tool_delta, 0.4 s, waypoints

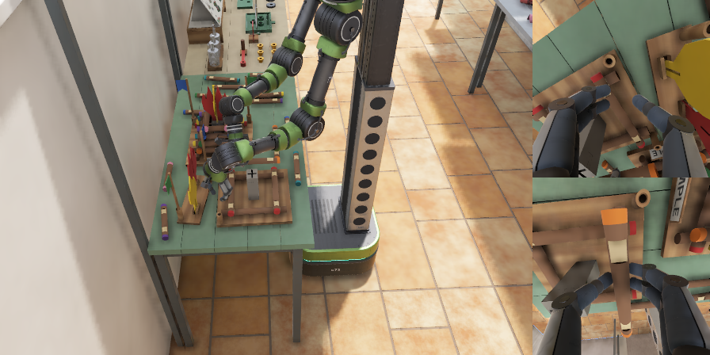R -145 1251 1355, 10 99 4, -3 -4 100, 18, tips 0 -18 144, 12 17 146, -12 17 146. L -229 1261 1186, 0 100 0, -86 0 52, 30, tips 0 24 145, 12 -23 146, -12 -23 147. Base. Camera 2203, -3 71 71, 100 4 0

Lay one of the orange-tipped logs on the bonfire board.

R503498541500500500485t500519492i500483493m500482492 L500500500t500500500i500500500m500500500
